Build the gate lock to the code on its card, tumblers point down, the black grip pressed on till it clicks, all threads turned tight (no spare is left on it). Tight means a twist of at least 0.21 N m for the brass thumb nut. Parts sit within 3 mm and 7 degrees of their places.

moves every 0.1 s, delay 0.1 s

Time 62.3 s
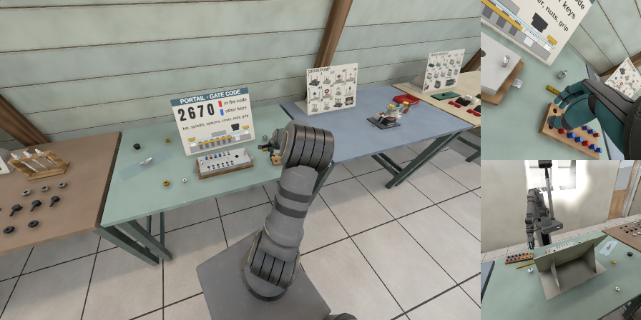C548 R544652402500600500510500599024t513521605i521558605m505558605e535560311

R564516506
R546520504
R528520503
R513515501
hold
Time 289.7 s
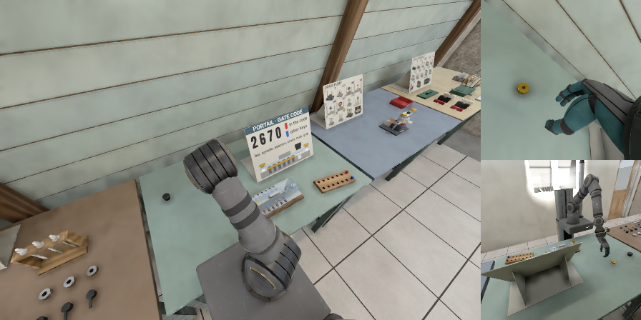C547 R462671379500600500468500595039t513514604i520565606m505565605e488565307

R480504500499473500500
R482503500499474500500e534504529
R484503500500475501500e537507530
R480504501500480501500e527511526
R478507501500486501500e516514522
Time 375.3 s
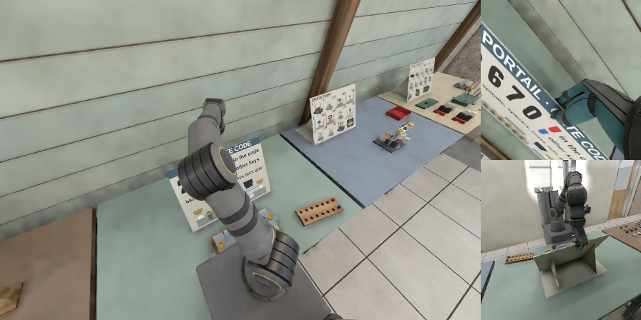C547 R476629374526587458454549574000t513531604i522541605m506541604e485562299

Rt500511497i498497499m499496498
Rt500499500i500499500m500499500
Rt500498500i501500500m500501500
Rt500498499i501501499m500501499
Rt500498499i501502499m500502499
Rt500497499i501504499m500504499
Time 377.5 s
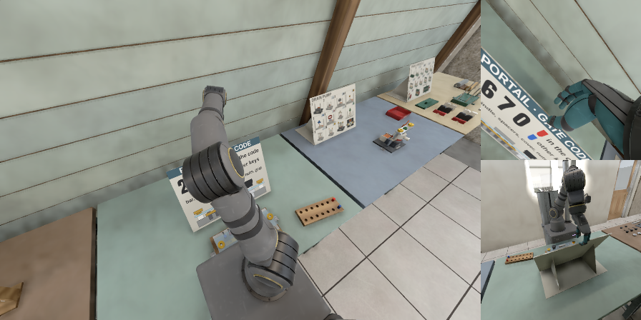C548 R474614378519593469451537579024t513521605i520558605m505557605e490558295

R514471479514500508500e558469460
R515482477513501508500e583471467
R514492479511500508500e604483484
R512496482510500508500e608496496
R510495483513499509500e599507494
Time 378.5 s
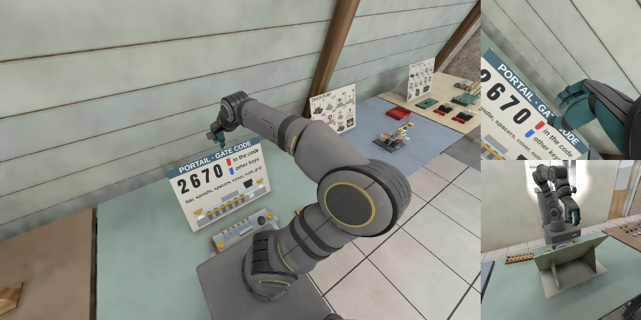C547 R482603364500600500447500585024t513521605i520558605m505557605e543552279

R501501499
hold
hold
R500500501
hold
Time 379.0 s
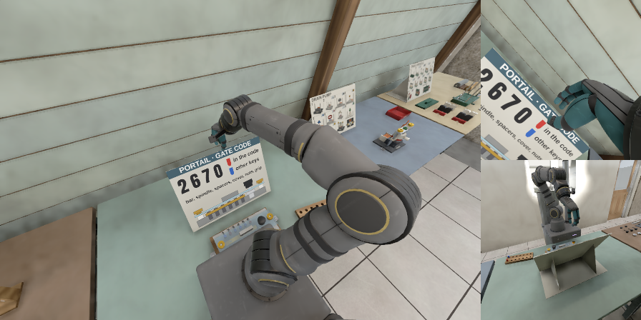C547 R482604363499600500447499585024t513521605i520558605m505557605e544552279

hold
hold
hold
hold
hold
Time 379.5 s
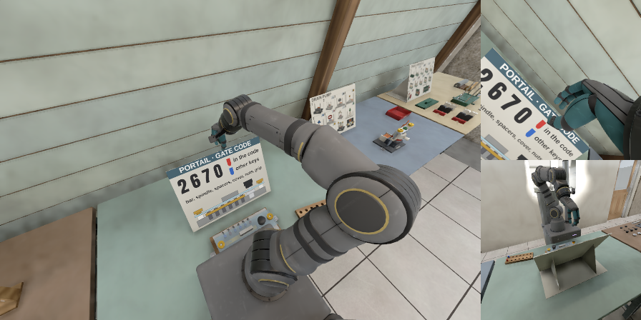C547 R482604363500600500447500585024t513521605i520558605m505557605e544552279

done
